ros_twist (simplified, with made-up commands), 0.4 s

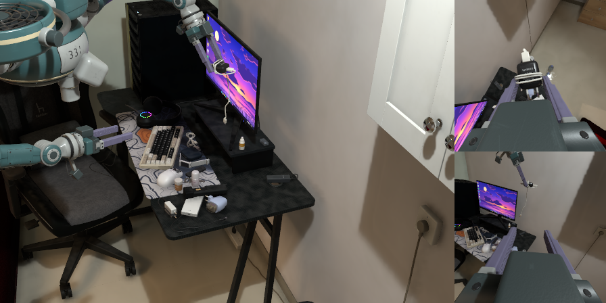R 259 -6 1297, 38 92 -14, 93 -37 9, 54. L 370 397 1354, 54 -12 -83, -26 -97 -2, 48. Camera 1054 -1221 2156, -31 78 -54, 92 38 3

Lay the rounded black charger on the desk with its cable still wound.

right_twist: {linear: {x: 0.000, y: 0.000, z: 0.000}, angular: {x: 0.00, y: 0.00, z: 0.00}}
right_gripper: {position: 0.054}
left_twist: {linear: {x: 0.027, y: 0.180, z: 0.052}, angular: {x: -0.06, y: 0.06, z: 1.12}}
left_gripper: {position: 0.038}
